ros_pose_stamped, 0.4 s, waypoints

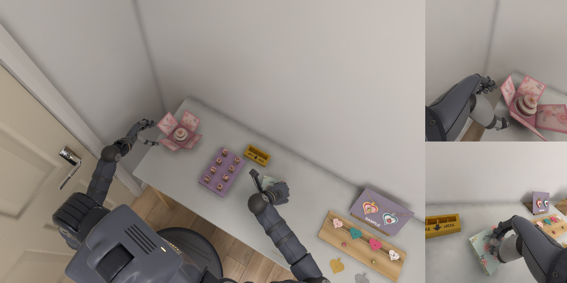R 511 -222 52, 21 18 -96, 71 -70 2, 14, tips 16 34 123, 24 62 125, 6 63 124, -10 40 59, -21 40 54. L 478 315 53, 50 -58 -64, -75 -66 0, 76, tips 15 -1 124, 21 -92 125, 4 -92 125, -13 -93 122, -28 -94 107. Base. Camera 127 -157 1328, 32 18 -93, 49 -87 0
right_pose: {position: {x: 0.5106, y: -0.2222, z: 0.0521}, orientation: {x: -0.913, y: -0.384, z: -0.133, w: 0.042}}
right_gripper: {position: 0.0137}
right_thumb: {thumb_x: 0.0155, thumb_y: 0.0340, thumb_z: 0.1235}
right_index: {index_x: 0.0238, index_y: 0.0622, index_z: 0.1247}
right_middle: {middle_x: 0.0060, middle_y: 0.0633, middle_z: 0.1244}
right_ring: {ring_x: -0.0098, ring_y: 0.0398, ring_z: 0.0594}
right_little: {little_x: -0.0214, little_y: 0.0398, little_z: 0.0538}
left_pose: {position: {x: 0.4779, y: 0.3149, z: 0.0528}, orientation: {x: 0.825, y: -0.375, z: 0.384, w: 0.176}}
left_gripper: {position: 0.0760}
left_thumb: {thumb_x: 0.0151, thumb_y: -0.0012, thumb_z: 0.1245}
left_index: {index_x: 0.0212, index_y: -0.0924, index_z: 0.1254}
left_middle: {middle_x: 0.0042, middle_y: -0.0921, middle_z: 0.1255}
left_ring: {ring_x: -0.0127, ring_y: -0.0933, ring_z: 0.1216}
left_little: {little_x: -0.0277, little_y: -0.0942, little_z: 0.1074}
base: {forward: 0.0000, left: 0.0000, turn_left: 0.000}

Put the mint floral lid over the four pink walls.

right_pose: {position: {x: 0.5215, y: -0.1897, z: 0.1285}, orientation: {x: -0.871, y: -0.459, z: -0.144, w: 0.099}}
right_gripper: {position: 0.0000}
right_thumb: {thumb_x: 0.0165, thumb_y: 0.0466, thumb_z: 0.1192}
right_index: {index_x: 0.0227, index_y: 0.0562, index_z: 0.1228}
right_middle: {middle_x: 0.0058, middle_y: 0.0574, middle_z: 0.1221}
right_ring: {ring_x: -0.0099, ring_y: 0.0408, ring_z: 0.0573}
right_little: {little_x: -0.0214, little_y: 0.0408, little_z: 0.0518}
left_pose: {position: {x: 0.4777, y: 0.3149, z: 0.0530}, orientation: {x: 0.825, y: -0.375, z: 0.384, w: 0.176}}
left_gripper: {position: 0.0759}
left_thumb: {thumb_x: 0.0153, thumb_y: -0.0012, thumb_z: 0.1245}
left_index: {index_x: 0.0211, index_y: -0.0925, index_z: 0.1254}
left_middle: {middle_x: 0.0043, middle_y: -0.0923, middle_z: 0.1255}
left_ring: {ring_x: -0.0128, ring_y: -0.0931, ring_z: 0.1216}
left_little: {little_x: -0.0277, little_y: -0.0944, little_z: 0.1075}
base: {forward: -0.0001, left: 0.0000, turn_left: 0.000}
